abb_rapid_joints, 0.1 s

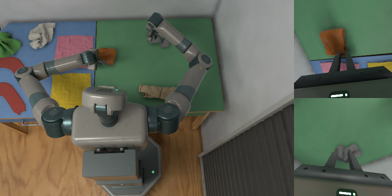R joints 63 34 -59 94 55 -104 -95, 688 -251 942, 17 -13 -98, 61 79 0, 40. L joints 58 39 -80 116 40 -81 -22, 600 146 846, 42 -7 -91, -89 14 -42, 18. Torso joints 760. Base. Camera -215 -135 2357, 34 -2 -94, -3 -100 1
T_ROB_R: MoveAbsJ [62.8,33.8,-59.0,93.8,55.1,-104.3,-94.9], vmax, fine, tool0;
T_ROB_R: g_MoveTo 39.6;
T_ROB_L: MoveAbsJ [57.9,38.8,-80.4,116.3,39.7,-80.8,-22.2], vmax, fine, tool0;
T_ROB_L: g_MoveTo 18.2;
Set_torso [759.6];
Set_base [0.0,0.0,0.0];

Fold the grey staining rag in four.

T_ROB_L: MoveAbsJ [57.8,39.2,-80.3,117.6,39.7,-81.4,-21.6], vmax, fine, tool0;
Set_base [0.1,-0.1,0.0];
